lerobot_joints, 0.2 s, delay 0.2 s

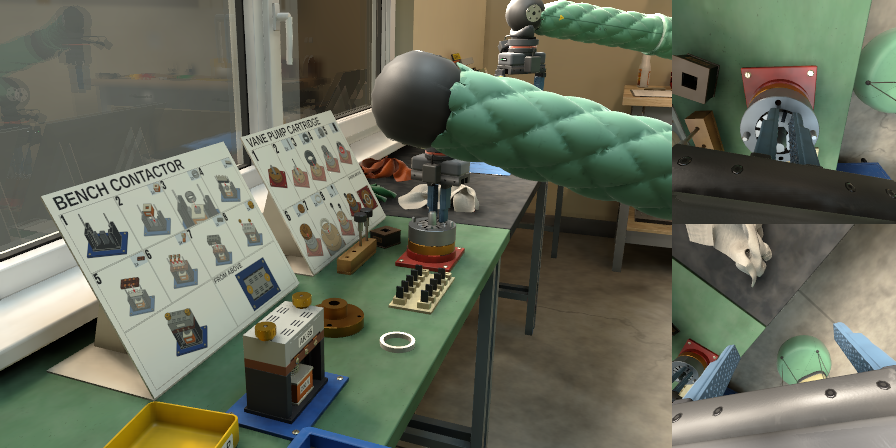R joints 117 48 -98 100 -70 98 -108, 756 -248 280, 0 1 -100, -32 -95 0, 110. L joints 112 39 -110 108 104 -79 -22, 737 121 90, 0 0 -100, -100 -5 0, 14. Torso joints 464. Camera 51 1210 474, 63 -71 -30, -75 -66 -1
{"right_j1.pos": 117.3, "right_j2.pos": 47.9, "right_j3.pos": -98.1, "right_j4.pos": 100.4, "right_j5.pos": -70.0, "right_j6.pos": 98.3, "right_j7.pos": -108.3, "right_grip.pos": 100, "left_j1.pos": 111.9, "left_j2.pos": 38.7, "left_j3.pos": -109.8, "left_j4.pos": 108.1, "left_j5.pos": 103.9, "left_j6.pos": -79.3, "left_j7.pos": -21.6, "left_grip.pos": 12, "t1.pos": 463.7}

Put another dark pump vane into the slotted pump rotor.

{"right_j1.pos": 117.3, "right_j2.pos": 47.8, "right_j3.pos": -98.0, "right_j4.pos": 100.3, "right_j5.pos": -69.9, "right_j6.pos": 98.4, "right_j7.pos": -108.3, "right_grip.pos": 100, "left_j1.pos": 117.8, "left_j2.pos": 41.6, "left_j3.pos": -110.7, "left_j4.pos": 109.2, "left_j5.pos": 108.4, "left_j6.pos": -81.9, "left_j7.pos": -2.7, "left_grip.pos": 12, "t1.pos": 462.5}
